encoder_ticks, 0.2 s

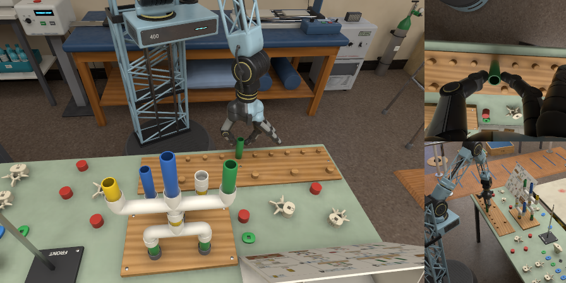R joints 2 44 10 115 -19 22 -44, 643 61 814, 1 0 -100, 39 92 0, 23, tips 0 -26 176, 30 123 158, 0 20 178, -30 125 157. Torso joints 537. Base. Camera 1156 -356 1421, -63 37 -69, 49 87 2
2072,2554,2160,3356,1829,2295,1543,23,0,-26,176,30,123,158,0,20,178,-30,125,157,537,0,0,2048

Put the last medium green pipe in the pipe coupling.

2072,2554,2160,3356,1829,2295,1544,7,0,-16,172,30,114,165,0,4,171,-30,118,163,537,0,0,2048
